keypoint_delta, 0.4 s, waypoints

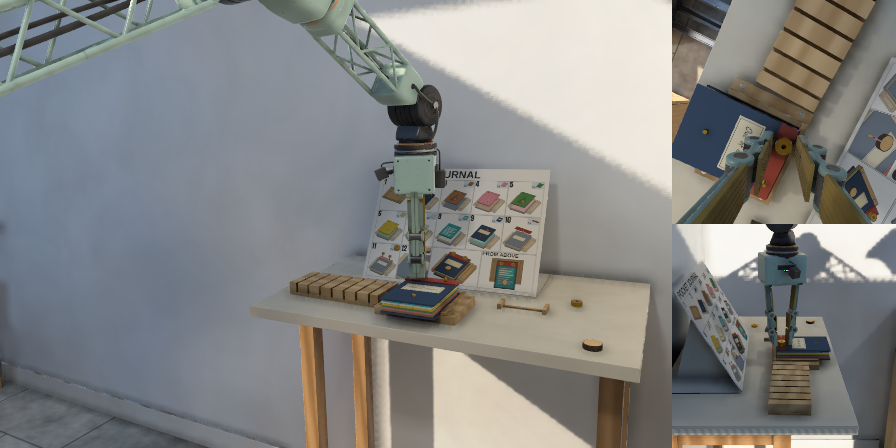R 163 338 1221, 0 100 0, 21 0 98, 32. Base. Camera 423, -1 19 98, 100 4 0

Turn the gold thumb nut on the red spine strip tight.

R500500500506500531493500468 B500500500
